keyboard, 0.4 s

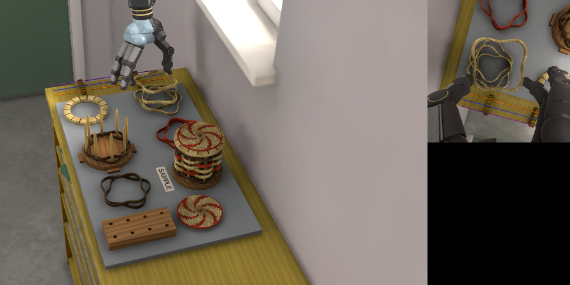R -113 1208 1713, 13 96 -25, -81 -5 -59, 101, tips 0 -65 176, 30 106 171, 0 60 178, -30 105 171. Base. Camera 1315, 4 65 76, 100 -7 0

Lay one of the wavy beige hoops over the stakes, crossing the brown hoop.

> a21 r35 s58 i1 e16 x15 index 0 -7 3 ring 0 -6 3
